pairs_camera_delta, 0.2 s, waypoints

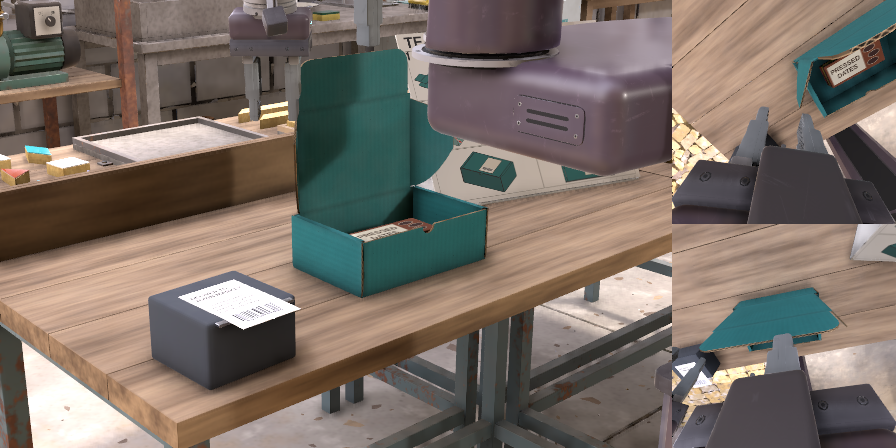R 44 -256 1389, 1 95 31, 78 -20 59, 0. L -77 -144 1268, 1 91 42, 100 1 -6, 36. Base. Camera 493, 0 -95 -31

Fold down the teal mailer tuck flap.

R: position x=+3 y=+14 z=-3 rotation rx=+0.1 ry=-0.1 rz=+0.3 | L: position x=-5 y=-2 z=+6 rotation rx=+2.0 ry=+17.8 rz=+6.2 | base forward=+0 left=+0 turn_left=+0.0
